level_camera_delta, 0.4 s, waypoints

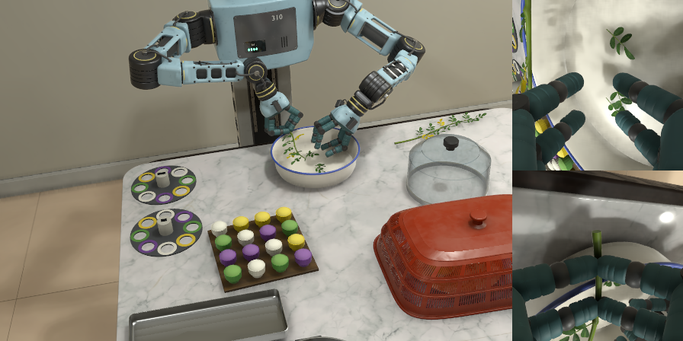R 14 971 1594, 40 91 -13, 87 -33 35, 0, tips 19 -6 109, 19 6 109, -19 6 109, -19 -6 109. L 102 964 1503, -70 69 -18, 69 72 10, 22, tips 19 20 131, 19 -19 131, -19 -19 131, -19 24 131. Base. Camera 1786, -5 57 82, 100 9 0

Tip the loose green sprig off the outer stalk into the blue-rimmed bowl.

R500500500500500500501t500506496i500488489m500490493r500510492 L532437471466492505500t500501500i500500500m500500500r500495500
